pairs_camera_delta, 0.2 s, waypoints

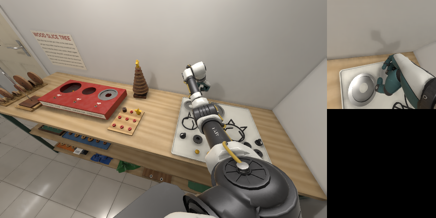R 265 -124 836, -11 74 66, 85 -28 45, 16, tips 17 25 107, 17 69 108, 6 43 75, -10 40 66, -21 39 59. Base. Head -36 41. Camera 611, 3 -71 -70

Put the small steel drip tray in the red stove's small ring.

position x=+1 y=+7 z=+6 rotation rx=+0.2 ry=+0.2 rz=+0.0 grip=-1 thumb thumb_x=+0 thumb_y=-1 thumb_z=+0 index index_x=+0 index_y=-1 index_z=+0 middle middle_x=+0 middle_y=+0 middle_z=-1 ring ring_x=+0 ring_y=+0 ring_z=+0 little little_x=-1 little_y=+0 little_z=+0 | base forward=+0 left=+0 turn_left=+0.0
